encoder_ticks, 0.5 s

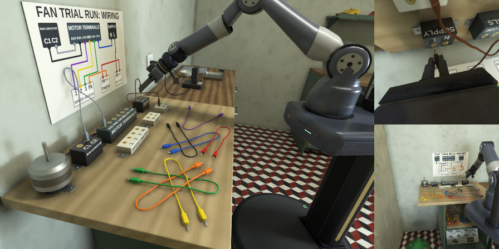R joints 29 67 55 44 23 -59, 735 -298 99, 69 -7 -72, 10 100 0, 13. Torso joints 542. Base. Camera 649 649 388, -12 -89 -44, -99 10 6
2373,2814,2670,2553,2307,1377,13,542,0,0,2048

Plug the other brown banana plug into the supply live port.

2371,2824,2670,2567,2300,1363,0,542,0,0,2048
